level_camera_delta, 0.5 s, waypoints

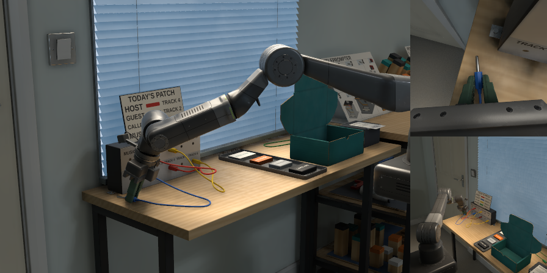R -211 537 1559, -35 93 15, 40 0 92, 14. Base. Camera 552, 0 23 97, 100 1 0

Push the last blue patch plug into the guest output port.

R511458501500503500486 B500500500
